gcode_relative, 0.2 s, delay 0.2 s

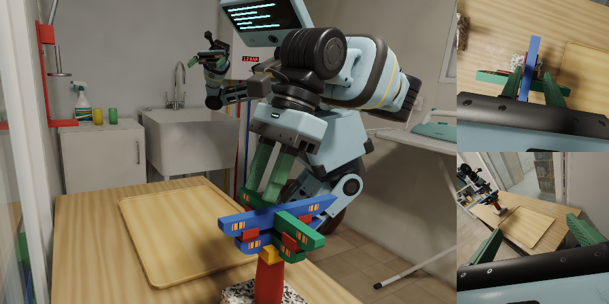R 421 -55 1193, 41 85 -33, 89 -44 -4, 110. L 389 770 1009, 32 11 -94, 34 -94 1, 36. Base. Camera 507 1177 1179, -15 -95 -27, -99 15 4

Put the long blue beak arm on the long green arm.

T2 G91 G1 X-16.5 Y-26.9 Z19.3 A0.0 B-0.1 C0.0 S50.4
